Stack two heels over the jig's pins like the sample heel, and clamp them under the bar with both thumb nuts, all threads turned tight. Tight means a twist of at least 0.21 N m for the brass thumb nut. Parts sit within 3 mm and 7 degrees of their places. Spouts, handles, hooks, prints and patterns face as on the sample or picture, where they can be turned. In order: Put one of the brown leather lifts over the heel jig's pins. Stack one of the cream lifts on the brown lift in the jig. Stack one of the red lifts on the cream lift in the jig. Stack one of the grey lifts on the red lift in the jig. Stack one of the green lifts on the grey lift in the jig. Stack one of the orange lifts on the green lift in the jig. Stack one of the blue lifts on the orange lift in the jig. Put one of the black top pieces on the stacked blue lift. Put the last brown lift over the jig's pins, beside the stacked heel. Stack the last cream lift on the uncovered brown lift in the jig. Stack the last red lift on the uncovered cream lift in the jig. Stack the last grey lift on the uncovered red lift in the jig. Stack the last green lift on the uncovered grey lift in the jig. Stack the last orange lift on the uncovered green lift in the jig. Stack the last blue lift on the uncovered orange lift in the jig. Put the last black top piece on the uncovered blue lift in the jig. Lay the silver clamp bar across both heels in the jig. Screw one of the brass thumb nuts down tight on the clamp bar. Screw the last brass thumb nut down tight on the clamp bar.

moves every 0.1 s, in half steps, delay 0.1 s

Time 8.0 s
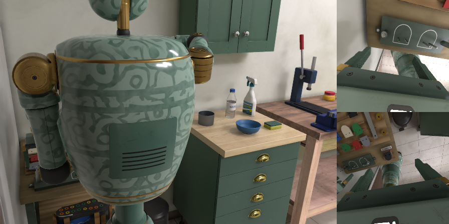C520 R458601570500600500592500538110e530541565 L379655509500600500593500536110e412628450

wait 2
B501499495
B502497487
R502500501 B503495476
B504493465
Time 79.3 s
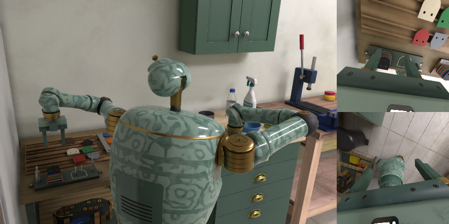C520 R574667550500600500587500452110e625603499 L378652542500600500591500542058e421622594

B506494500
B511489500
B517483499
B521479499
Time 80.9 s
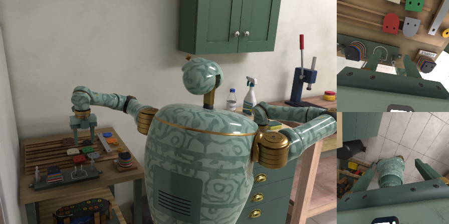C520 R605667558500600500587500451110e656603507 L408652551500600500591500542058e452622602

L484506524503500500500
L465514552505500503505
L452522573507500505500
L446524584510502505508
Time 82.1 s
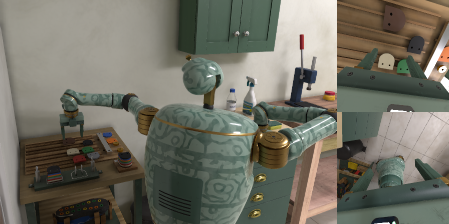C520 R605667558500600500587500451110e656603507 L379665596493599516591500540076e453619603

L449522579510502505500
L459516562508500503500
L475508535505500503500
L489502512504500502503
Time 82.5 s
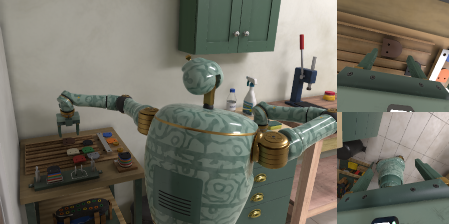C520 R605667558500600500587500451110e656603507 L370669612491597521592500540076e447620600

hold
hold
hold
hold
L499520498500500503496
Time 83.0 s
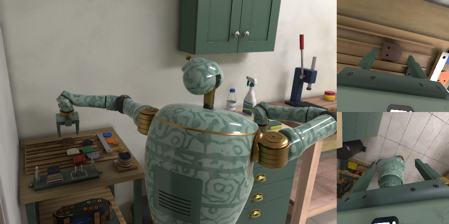C520 R605667558500600500587500451110e656603507 L369670612491597522592499540079e446620599

L500540500e506530500
L500546500e503534497
L500538500
L499522498
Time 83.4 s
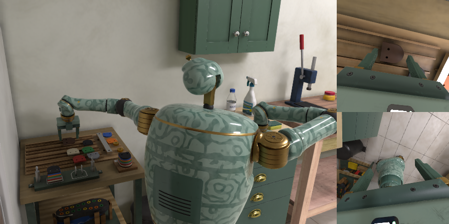C520 R605667558500600500587500451110e656603507 L369676613490597522592501540075e447625599

hold
hold
L502498499500500500482
hold
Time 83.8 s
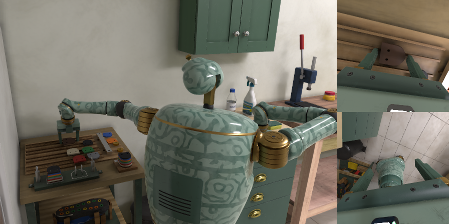C520 R605667558500600500587500451110e656603507 L369679613490597522592501540075e447627599

L500500500
hold
L499500498500500500495
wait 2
L500476497
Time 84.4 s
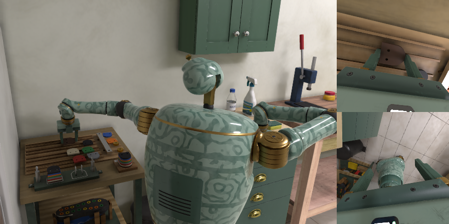C520 R605667558500600500587500451110e656603507 L369679613490597522592500540062e447627599

L503452492500496500500
L515442463497478497500
L527446431495460497500
L537464409493448495500
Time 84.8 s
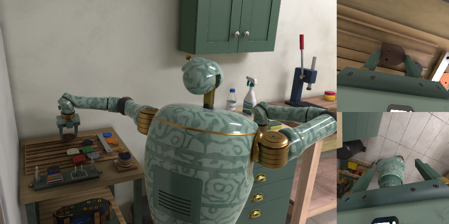C520 R605667558500600500587500451110e656603507 L371670607488597520587500549062e448623600

L542484397492442494500
L544492392492440491500
L547494393492440491500
L547494393495438491500
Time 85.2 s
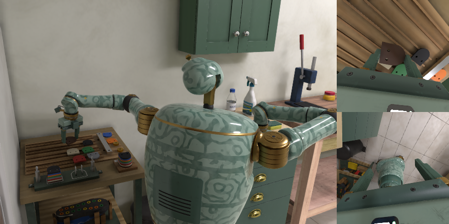C520 R605667558500600500587500451110e656603507 L380666586487599510560500580062e455620603

L547494393495438491500
L547492393496438490500
L547492393496438490500
L548492394498438489500
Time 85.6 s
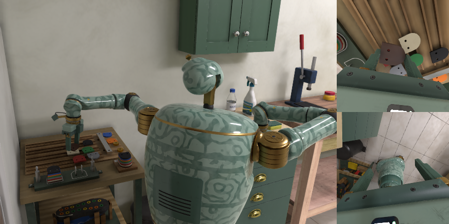C520 R605667558500600500587500451110e656603507 L389665565490599503519499598062e455618603

L548494394499438490500
L548496394499440490500e449496475
L547498398501442492500e445500471
L540504415502456493500
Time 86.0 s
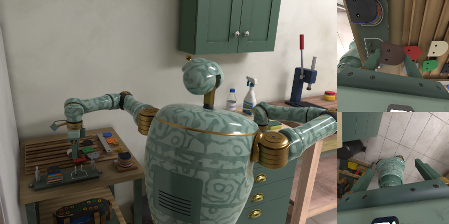C520 R605667558500600500587500451110e656603507 L399664543497600500476500597062e447616600

L530512434500472494500
L517510461499486496500
hold
hold
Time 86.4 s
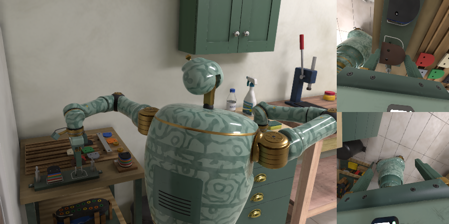C520 R605667558500600500587500451110e656603507 L405665532500600500458500591062e438616595

hold
L497508500
L497518503
L498522501
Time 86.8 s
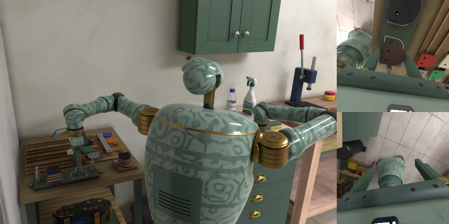C520 R605667558500600500587500451110e656603507 L404667532500600500458500591062e438616595

L500524500
L500532500
L500540500
L499542498
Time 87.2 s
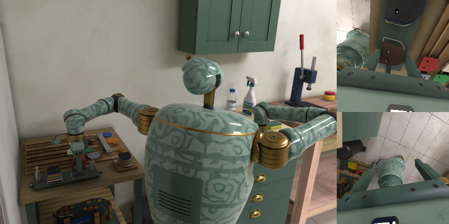C520 R605667558500600500587500451110e656603507 L404673532500600500458500591062e439617595

L499538498
L499524498
hold
hold
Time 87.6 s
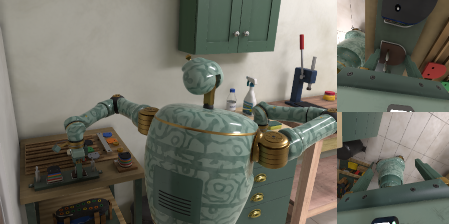C520 R605667558500600500587500451110e656603507 L404679532500600500458500591062e438619595

hold
L500500500500500500510
L500500500500500500509
hold
hold
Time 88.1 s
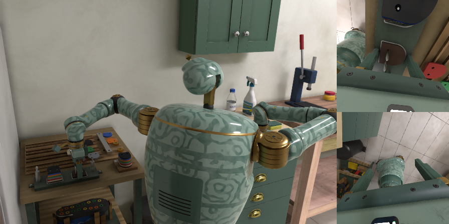C520 R605667558500600500587500451110e656603507 L404679532500600500458500591071e438619595

L502484499
L500454500
L495430512500512500500
L485424532500532500500
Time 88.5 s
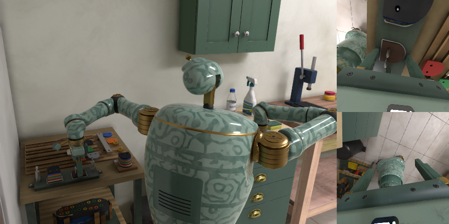C520 R605667558500600500587500451110e656603507 L404675532500600500458500591071e439618595

L476442555500552500500e529498518
L468476573500568500500
L463502583500578500500
L462512587502582499500
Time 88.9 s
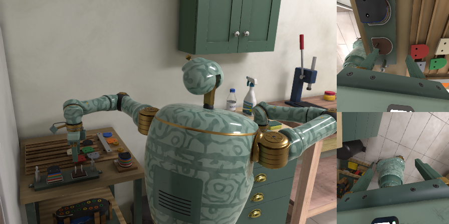C520 R605667558500600500587500451110e656603507 L400664542500600500491500600071e444617599

L463512585502580499500
L463512585500580500500
L463512585500580500500
L463512585501580502500e511522504
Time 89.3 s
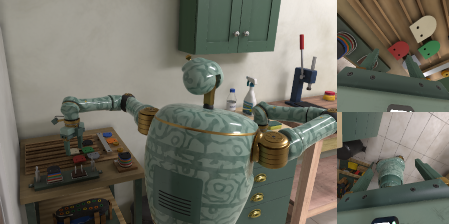C520 R605667558500600500587500451110e656603507 L392666560500600499548501588071e451619602

L465510578503574500503
L470510569503566500500
L480506550500546500500
L490502522501522502500
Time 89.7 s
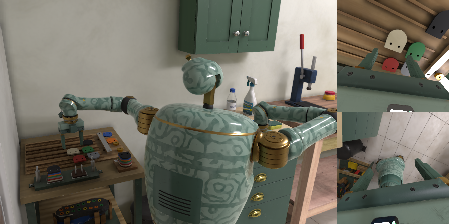C520 R605667558500600500587500451110e656603507 L385669577500600500587500550074e452623602

L497500505
hold
hold
hold
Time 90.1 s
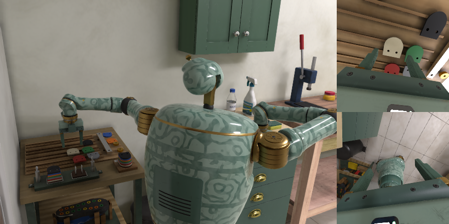C520 R605667558500600500587500451110e656603507 L384669580500600500591500541074e452624602

hold
L497516497500500500492
L496532498
L496536498
L499528498
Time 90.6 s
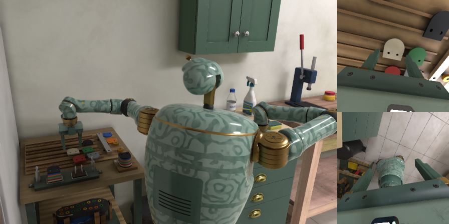C520 R605667558500600500587500451110e656603507 L384673580500600500591500541066e452625602

L502522499
L500520500
hold
hold
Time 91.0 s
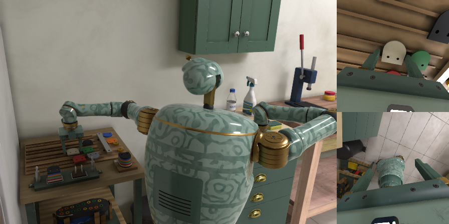C520 R605667558500600500587500451110e656603507 L383679580500600500591500541066e452628601

hold
L502500499500500500485
hold
hold
hold
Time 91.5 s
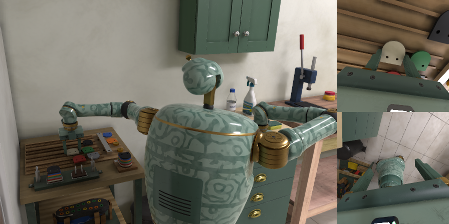C520 R605667558500600500587500451110e656603507 L383679580500600500591500541056e452628601

hold
L500500500500500500495
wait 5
L500480497
L502458493
L510442472
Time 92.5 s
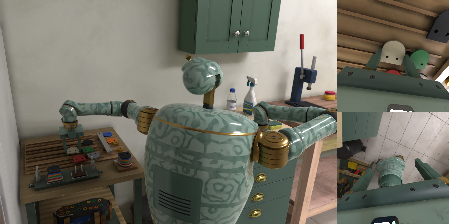C520 R605667558500600500587500451110e656603507 L384676580500600500591500541056e452628601

L520442450
L530458428
L537476415
L539486408499498498500
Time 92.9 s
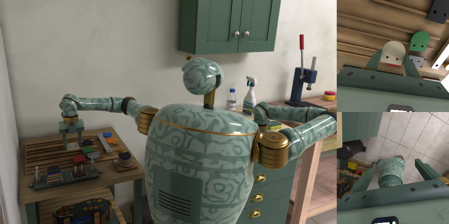C520 R605667558500600500587500451110e656603507 L388666569499600501591500541056e452623602

L540488406
L540490406e469516482
L540490406
L539494408
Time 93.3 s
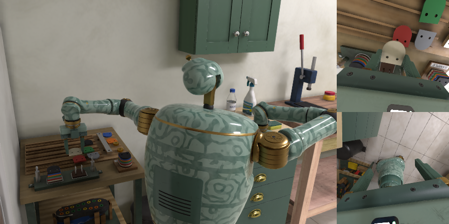C520 R605667558500600500587500451110e656603507 L396664552499600501591500542056e447625599

L537498412
L532504424
L524510442
L512510468
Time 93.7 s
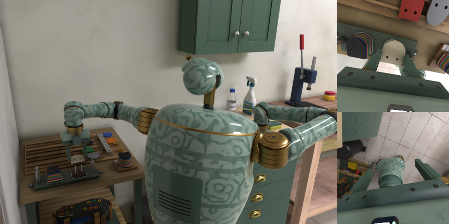C520 R605667558500600500587500451110e656603507 L404664533499600501591500542056e439627594

hold
hold
L500498500
L500500500
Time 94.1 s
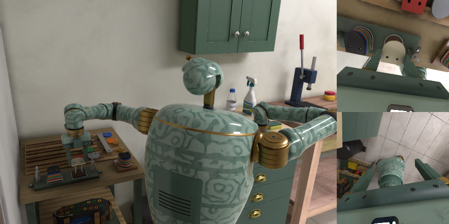C520 R605667558500600500587500451110e656603507 L405665530500600500591500542056e437628592

L502508499
L500516497
L499520498499500498500
L499520498
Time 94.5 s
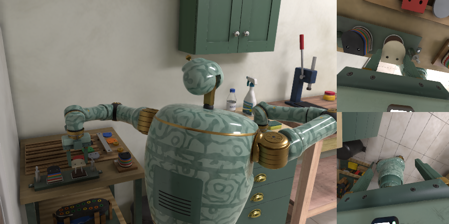C520 R605667558500600500587500451110e656603507 L405667530500600500591500542056e437628593

L500528500
L502536499
L499540498
L499536498
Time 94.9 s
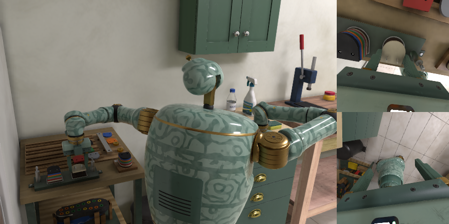C520 R605667558500600500587500451110e656603507 L405674530500600500591500542056e438630593

L500522500
hold
hold
L500500500500500500510
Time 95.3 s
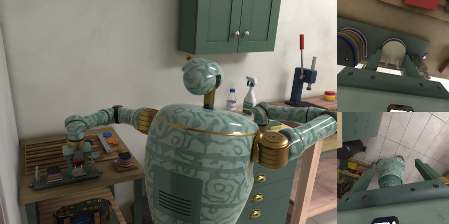C520 R605667558500600500587500451110e656603507 L405678530500600500591500542056e439632593

L500500500500500500509
hold
hold
L500496497
L499474498
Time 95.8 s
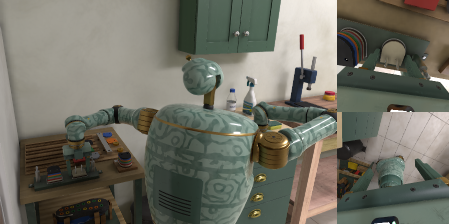C520 R605667558500600500587500451110e656603507 L405678530500600500591500542065e439632593

L498448501
L494436521
L490438543500498500503
L481468570e538488525
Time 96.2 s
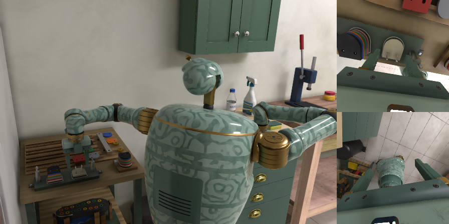C520 R605667558500600500587500451110e656603507 L404669532500600499591500542065e439629594

L477500586502498499503e550498530
L474518595503496500500
L474520592
L479518579501496502500
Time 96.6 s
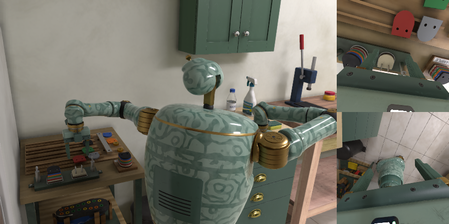C520 R605667558500600500587500451110e656603507 L400667548500600499590500544071e448627600

L483514563
L490508538
hold
hold
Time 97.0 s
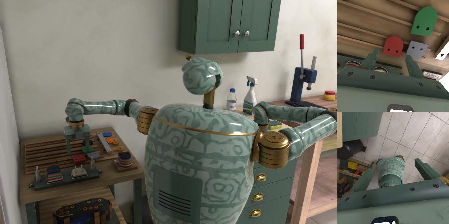C520 R605667558500600500587500451110e656603507 L397669562500600499589500545071e455627603

L499500498
L499504498500500500495
L499518498
L497530497
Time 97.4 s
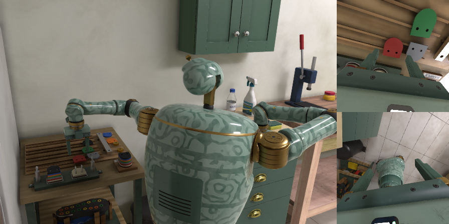C520 R605667558500600500587500451110e656603507 L397670562500600500589500545065e455627603

L497532497
L499528498
L500524500
L500520500
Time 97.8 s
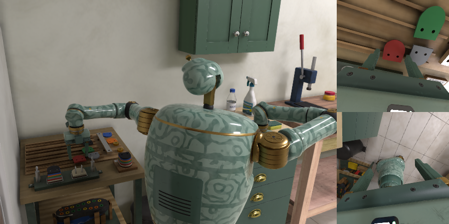C520 R605667558500600500587500451110e656603507 L396676562500600500589500545066e455630602

L499510498
hold
hold
L500500500500500500485
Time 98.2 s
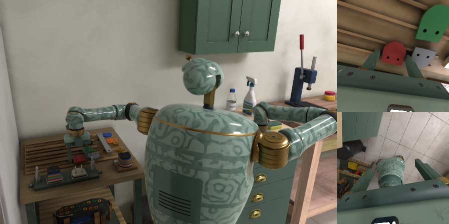C520 R605667558500600500587500451110e656603507 L396679562500600500589500545066e455631602

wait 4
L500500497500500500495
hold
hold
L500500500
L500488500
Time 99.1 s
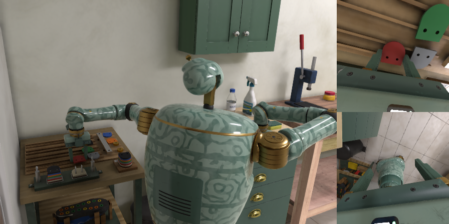C520 R605667558500600500587500451110e656603507 L396679562500600500589500545055e455631602

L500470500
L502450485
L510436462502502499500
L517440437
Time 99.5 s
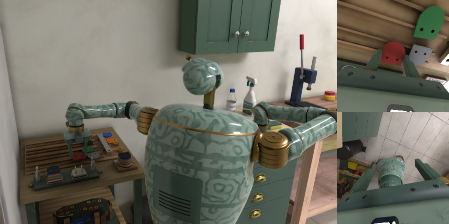C520 R605667558500600500587500451110e656603507 L397673561500600500589500545055e455628602

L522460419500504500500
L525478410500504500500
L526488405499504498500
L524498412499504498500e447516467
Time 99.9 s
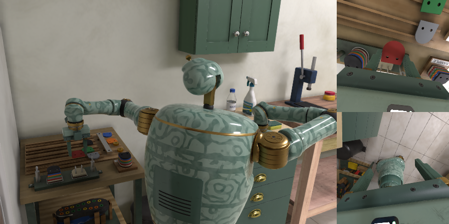C520 R605667558500600500587500451110e656603507 L401664545499600501590500543055e446625599

L519508430
L512512455
L504506480
hold
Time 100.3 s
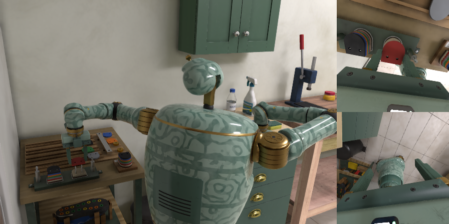C520 R605667558500600500587500451110e656603507 L405665532500600501591500541055e437628593

hold
L500500500
hold
L500502500
L502506499
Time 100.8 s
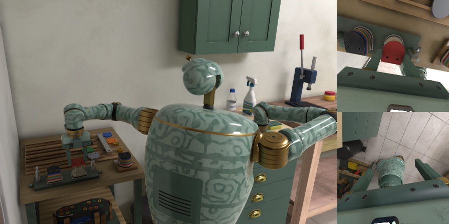C520 R605667558500600500587500451110e656603507 L405665530500600500591500541055e436628592

L502512499
L500516500
L499518498
L499524498
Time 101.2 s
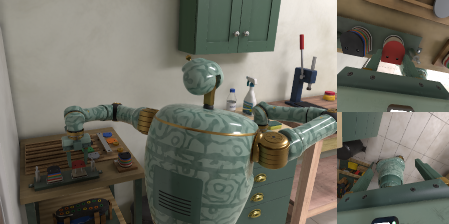C520 R605667558500600500587500451110e656603507 L405668530500600500591500541055e437629593

L499530498
L500532500
L500530500
L500518500
